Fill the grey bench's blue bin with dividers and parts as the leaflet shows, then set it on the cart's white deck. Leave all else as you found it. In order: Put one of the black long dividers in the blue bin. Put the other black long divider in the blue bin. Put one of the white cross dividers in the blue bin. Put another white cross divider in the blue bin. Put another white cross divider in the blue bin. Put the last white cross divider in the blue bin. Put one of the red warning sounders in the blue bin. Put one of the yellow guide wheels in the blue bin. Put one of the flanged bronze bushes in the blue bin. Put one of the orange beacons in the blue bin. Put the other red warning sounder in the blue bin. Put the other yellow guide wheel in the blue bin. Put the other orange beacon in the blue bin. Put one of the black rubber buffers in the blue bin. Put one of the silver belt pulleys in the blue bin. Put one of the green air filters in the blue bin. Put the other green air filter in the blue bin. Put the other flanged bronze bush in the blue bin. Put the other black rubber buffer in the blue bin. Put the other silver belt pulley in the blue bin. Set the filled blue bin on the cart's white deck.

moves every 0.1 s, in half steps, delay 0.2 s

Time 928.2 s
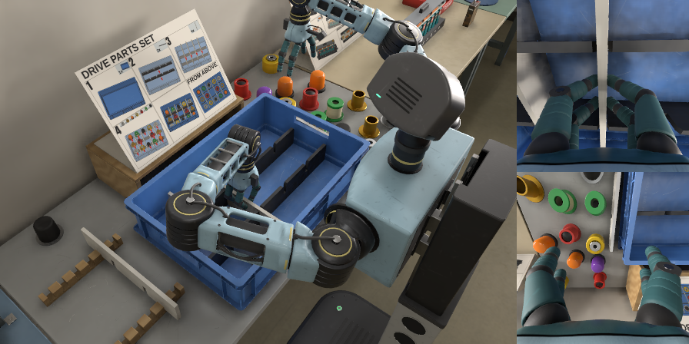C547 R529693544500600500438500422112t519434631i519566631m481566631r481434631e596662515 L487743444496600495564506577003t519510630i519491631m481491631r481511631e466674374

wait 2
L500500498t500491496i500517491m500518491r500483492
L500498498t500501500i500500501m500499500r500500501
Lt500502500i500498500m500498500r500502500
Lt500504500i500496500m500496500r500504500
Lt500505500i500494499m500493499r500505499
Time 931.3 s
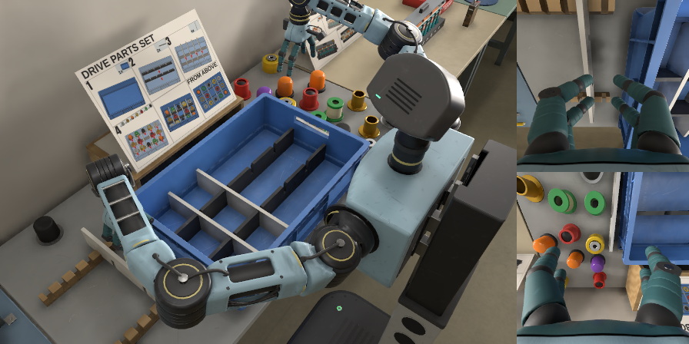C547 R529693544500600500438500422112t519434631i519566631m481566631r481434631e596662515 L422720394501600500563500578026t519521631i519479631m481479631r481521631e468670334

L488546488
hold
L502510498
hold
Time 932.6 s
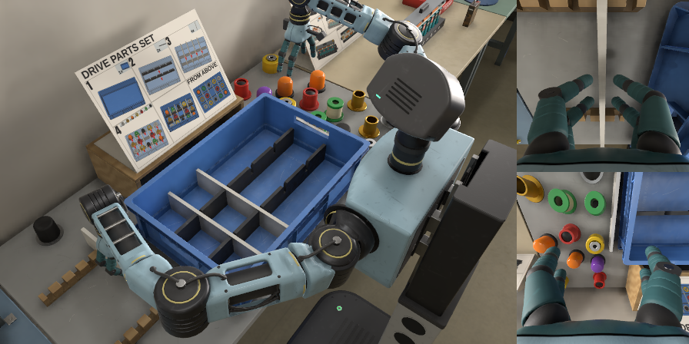C547 R529693544500600500438500422112t519434631i519566631m481566631r481434631e596662515 L417737390500600500563500578026t519521631i519479631m481479631r481521631e468676333

L502508500
hold
hold
L502498498
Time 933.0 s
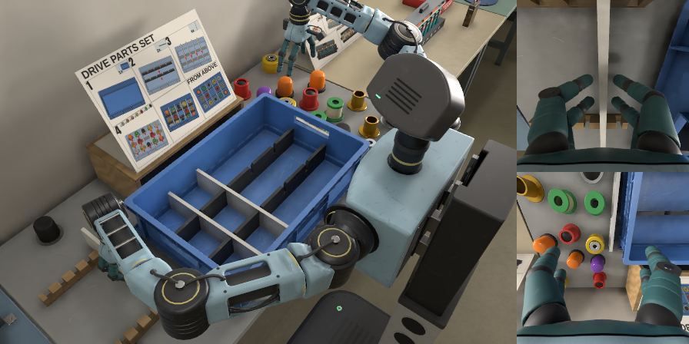C547 R529693544500600500438500422112t519434631i519566631m481566631r481434631e596662515 L417741390500600500563500578026t519521631i519479631m481479631r481521631e468677333

Lt500496500i500505500m500505500r500496500
L502500498
L502502500r500496500
Lt500496500i500505500m500505500r500496500
Lt500496500i500505500m500505500r500496500
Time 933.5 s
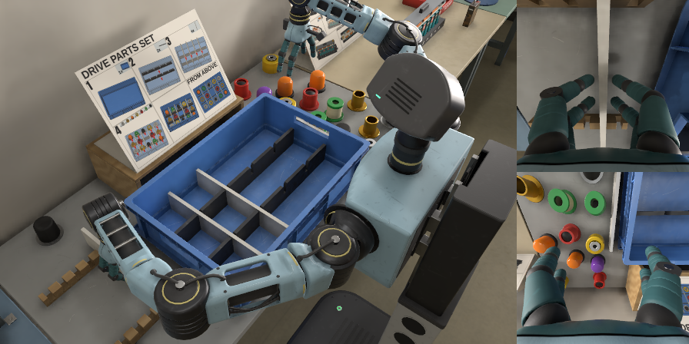C547 R529693544500600500438500422112t519434631i519566631m481566631r481434631e596662515 L417742390500600500563500578021t519519631i519482631m481482631r481519631e468677333

Lt500496500r500496500
Lt500496500i500505500m500505500r500496500
Lt500496500i500505500m500505500r500496500
Lt500496500m500505500r500496500
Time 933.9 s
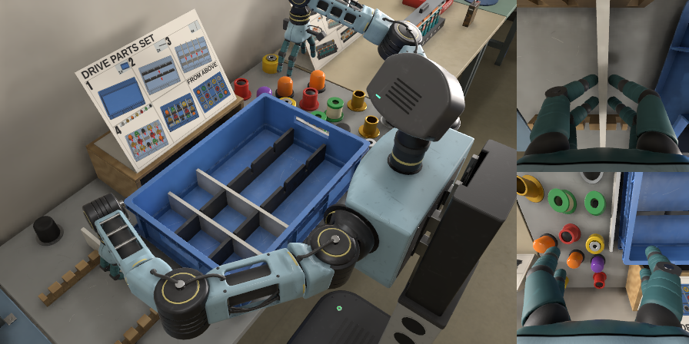C547 R529693544500600500438500422112t519434631i519566631m481566631r481434631e596662515 L417742390500600500563500578011t519514631i519487631m481487631r481515631e468677333

Lt500497499i500505498m500505498r500495498
Lt500490495i500517491m500517491r500483492
Lt500482490i500528483m500528483r500473484
Lt500480489i500531480m500530480r500470481
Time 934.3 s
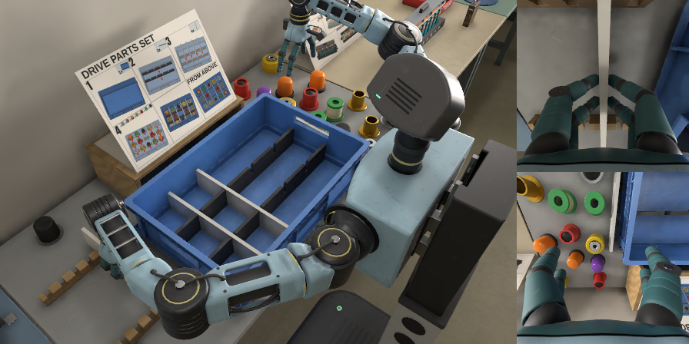C547 R529693544500600500438500422112t519434631i519566631m481566631r481434631e596662515 L417742390500600500563500578006t519512631i519490631m481490631r481512631e468677333

Li500530481
Lr500471482
hold
hold
L504498500
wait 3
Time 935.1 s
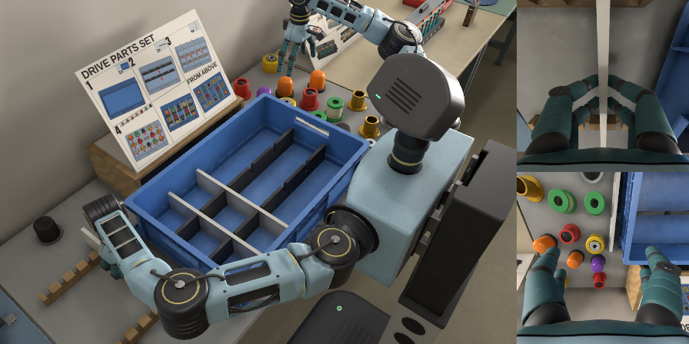C547 R529693544500600500438500422112t519434631i519566631m481566631r481434631e596662515 L417742390500600500563500578004t519510630i519491630m481491630r481511630e468677333

L502482498
L502464498
L504442500
L506424504
L514402512
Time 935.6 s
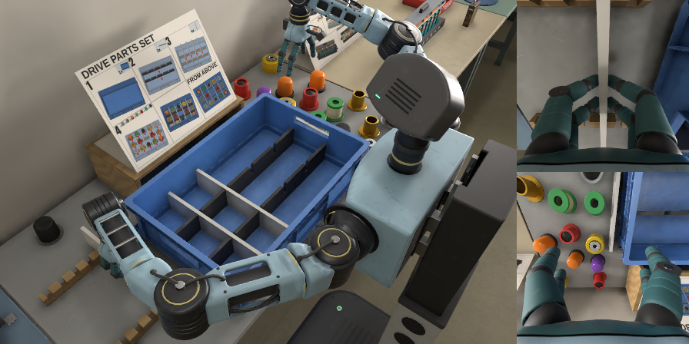C547 R529693544500600500438500422112t519434631i519566631m481566631r481434631e596662515 L417740390500600500563500578003t519510630i519491630m481491630r481511630e468677333

L528388522
L546386538e498460516
L564394552
L578408566
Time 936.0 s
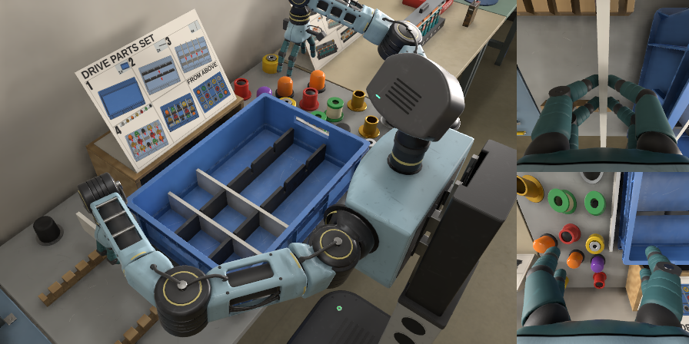C547 R529693544500600500438500422112t519434631i519566631m481566631r481434631e596662515 L420722392499600501563500578003t519510630i519491630m481491630r481511630e468671333

L588424576
L596440582
L600452586
L604464588498500498500
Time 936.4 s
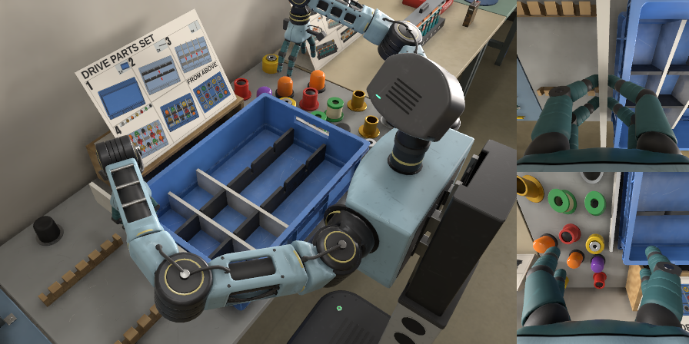C547 R529693544500600500438500422112t519434631i519566631m481566631r481434631e596662515 L431708402499600500563500578003t519510630i519491630m481491630r481511630e468667336

L606472590
L608480590e496472570
L608486590
L608490590
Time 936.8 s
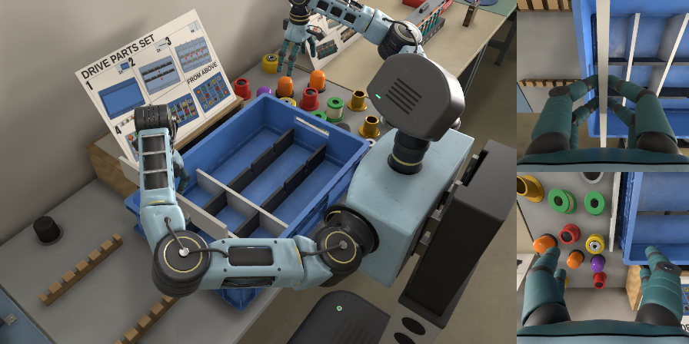C547 R529693544500600500438500422112t519434631i519566631m481566631r481434631e596662515 L448701417499600499563501578003t519510630i519491630m481491630r481511630e466663345

L606494592
L608498592
L608502590
L608502590502500500500
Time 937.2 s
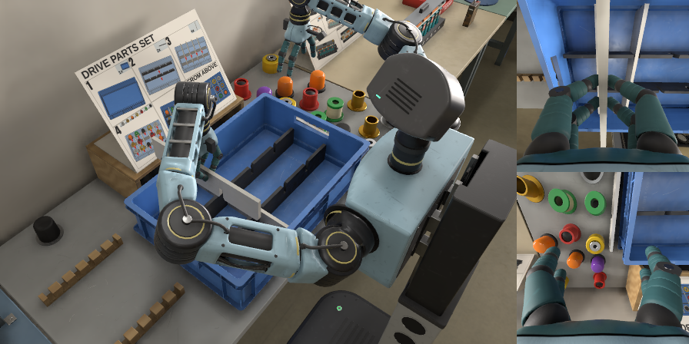C547 R529693544500600500438500422112t519434631i519566631m481566631r481434631e596662515 L469699435499600499563502578003t519510630i519491630m481491630r481511630e467658363

L608504590e532482602
L608506588500500500500
L606508586
L594516574
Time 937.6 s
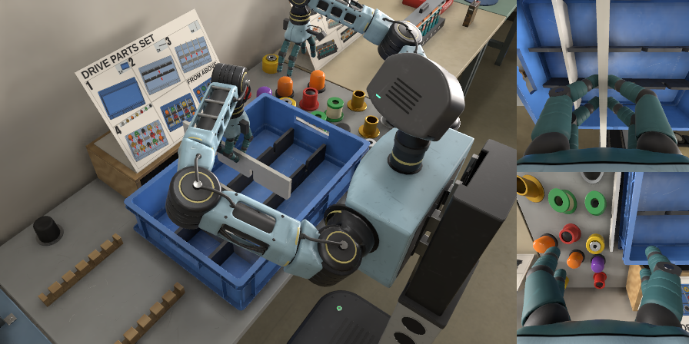C547 R529693544500600500438500422112t519434631i519566631m481566631r481434631e596662515 L487699451499600498563502578003t519510630i519491630m481491630r481511630e472655380

L578524560502500500500
L552530540
L530528520
L514518506
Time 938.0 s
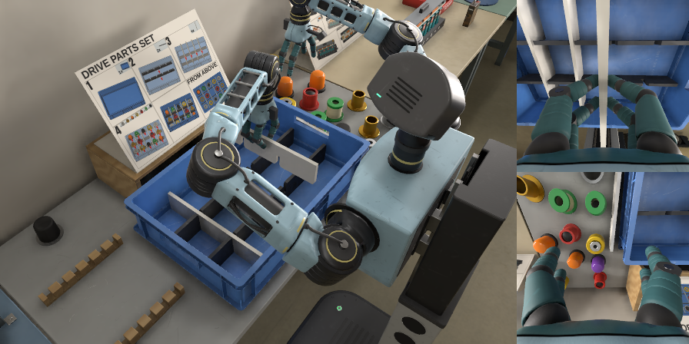C547 R529693544500600500438500422112t519434631i519566631m481566631r481434631e596662515 L501702463498600497563503578003t519510630i519491630m481491630r481511630e478654392

L506508500
hold
hold
hold
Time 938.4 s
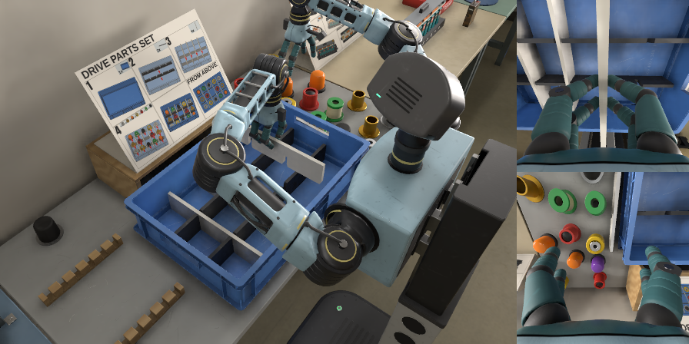C547 R529693544500600500438500422112t519434631i519566631m481566631r481434631e596662515 L505706466499600498563502578003t519510630i519491630m481491630r481511630e480656395

Lt500482491i500530480
hold
L498500494
hold
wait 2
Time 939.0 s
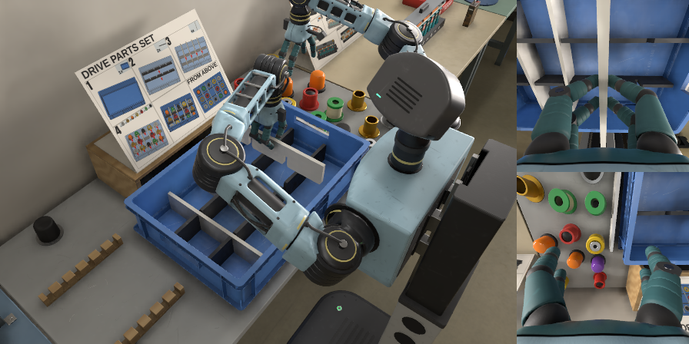C547 R529693544500600500438500422112t519434631i519566631m481566631r481434631e596662515 L505706466499600498563502578003t519510630i519491630m481491630r481511630e480656395

hold
L498514498
L496532496
L496558496502500502500
L498576496504500504500
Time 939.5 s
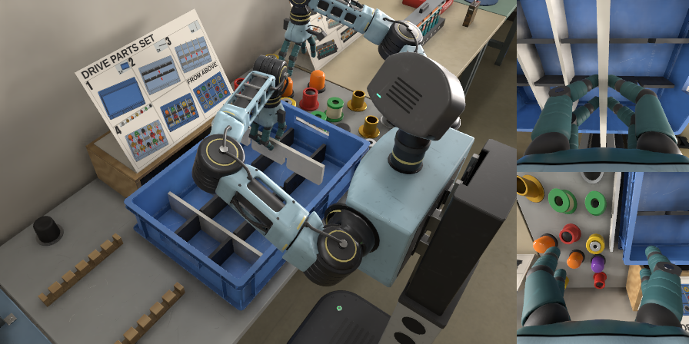C547 R529693544500600500438500422112t519434631i519566631m481566631r481434631e596662515 L505707466499600498563502578003t519510630i519491630m481491630r481511630e479656395

L500580496
L502574496504502504500
L502560496
L502550496504500504500
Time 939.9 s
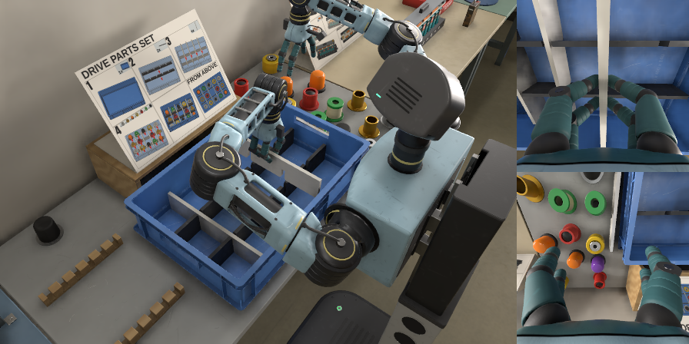C547 R529693544500600500438500422112t519434631i519566631m481566631r481434631e596662515 L504720466497600500563502578003t519510630i519491630m481491630r481511630e478661395

L502544496
L502540496
L502536496
L500530496
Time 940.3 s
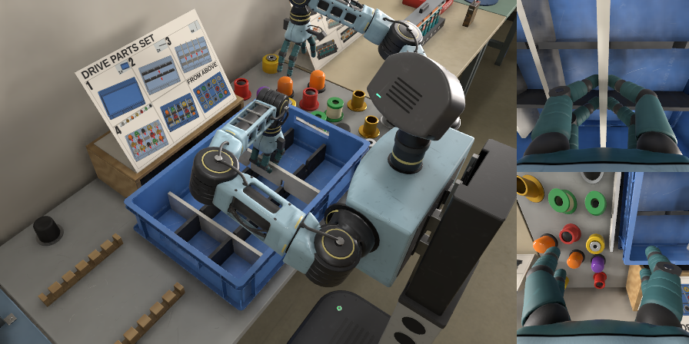C547 R529693544500600500438500422112t519434631i519566631m481566631r481434631e596662515 L504730466495600501563502578003t519510630i519491630m481491630r481511630e477665395

L500526496
L500524496
L502524496
L504524494
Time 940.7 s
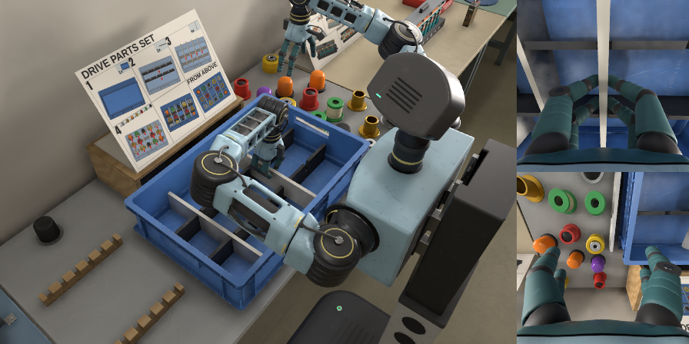C547 R529693544500600500438500422112t519434631i519566631m481566631r481434631e596662515 L504736466495600501563502578003t519510630i519491630m481491630r481511630e477668396

L504522496
L502522496498500498500
L498522500496500494500
L496524500494500492500
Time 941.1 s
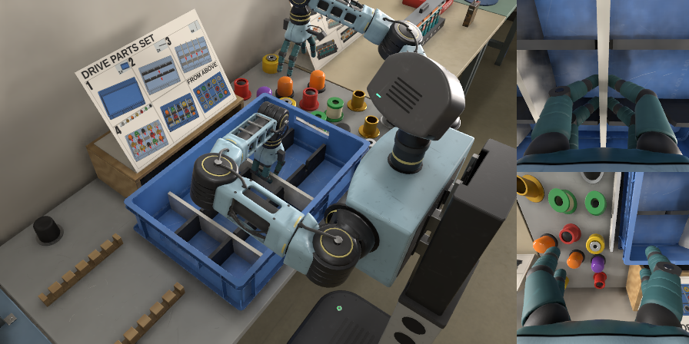C547 R529693544500600500438500422112t519434631i519566631m481566631r481434631e596662515 L505740465495600501563502578003t519510630i519491630m481491630r481511630e477671396

L496516500
L498508498
hold
hold
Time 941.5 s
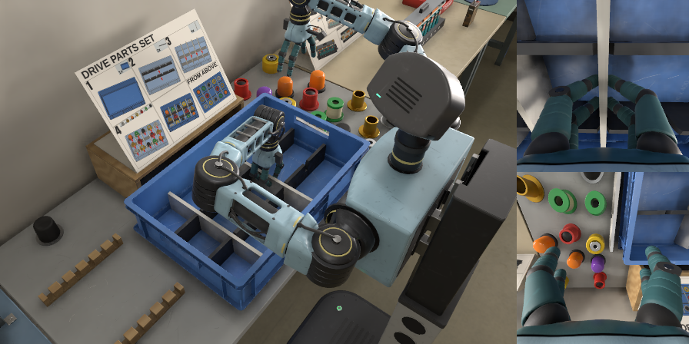C547 R529693544500600500438500422112t519434631i519566631m481566631r481434631e596662515 L504743466499600498563502577003t519510630i519491630m481491630r481511630e477673397

hold
L500500498t500491496i500516492m500516492r500484493
L500498498t500501500i500500501m500500501r500501500
Lt500502500i500498500m500498500r500502500
Lt500504500i500496500m500496500r500504500
hold
